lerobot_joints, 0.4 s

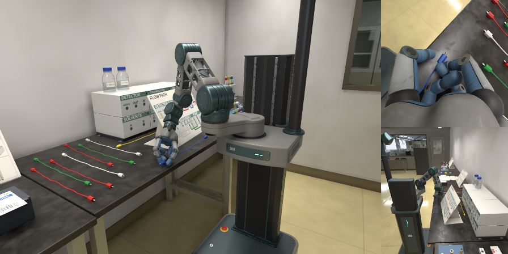R joints 30 85 43 129 -38 36 -8, 299 -294 806, 66 23 -72, 6 -96 -26, 9, tips 0 -41 157, 5 0 149, 0 -13 138, 23 0 99. Torso joints 577. Base. Camera 1008 367 1250, -78 -55 -29, -57 82 -2
{"j1.pos": 29.8, "j2.pos": 85.3, "j3.pos": 42.7, "j4.pos": 129.2, "j5.pos": -37.8, "j6.pos": 35.8, "j7.pos": -7.9, "grip.pos": 6, "thumb_x.pos": 0.0, "thumb_y.pos": -41.1, "thumb_z.pos": 157.4, "index_x.pos": 4.7, "index_y.pos": 0.0, "index_z.pos": 149.2, "middle_x.pos": 0.0, "middle_y.pos": -13.2, "middle_z.pos": 137.8, "ring_x.pos": 23.5, "ring_y.pos": 0.0, "ring_z.pos": 98.5, "t1.pos": 576.8, "forward.pos": 0.0, "left.pos": 0.0, "turn_left.pos": 0.0}

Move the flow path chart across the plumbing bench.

{"j1.pos": 29.8, "j2.pos": 85.3, "j3.pos": 42.7, "j4.pos": 129.2, "j5.pos": -37.8, "j6.pos": 35.7, "j7.pos": -7.9, "grip.pos": 4, "thumb_x.pos": 0.0, "thumb_y.pos": -29.1, "thumb_z.pos": 157.9, "index_x.pos": -9.4, "index_y.pos": 0.0, "index_z.pos": 138.6, "middle_x.pos": 0.0, "middle_y.pos": -4.5, "middle_z.pos": 145.9, "ring_x.pos": 23.5, "ring_y.pos": 0.0, "ring_z.pos": 99.0, "t1.pos": 576.7, "forward.pos": -0.1, "left.pos": 0.0, "turn_left.pos": 0.0}
